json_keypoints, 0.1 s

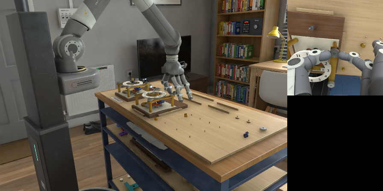R 493 -235 109, 0 1 -100, -15 -99 -1, 17, tips 0 -23 159, 30 102 173, 0 18 161, -30 98 175. Base. Camera -375 -1000 461, 63 72 -30, 74 -67 -5
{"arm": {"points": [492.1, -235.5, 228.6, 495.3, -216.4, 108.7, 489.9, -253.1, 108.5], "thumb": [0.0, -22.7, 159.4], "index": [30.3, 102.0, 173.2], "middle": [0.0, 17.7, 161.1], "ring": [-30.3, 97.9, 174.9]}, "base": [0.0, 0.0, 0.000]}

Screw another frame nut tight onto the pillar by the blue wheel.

{"arm": {"points": [493.1, -235.0, 227.5, 495.2, -224.0, 107.5, 490.1, -245.3, 107.5], "thumb": [0.0, -3.9, 148.1], "index": [30.3, 98.7, 174.9], "middle": [0.0, -10.2, 142.2], "ring": [-30.3, 94.6, 176.7]}}
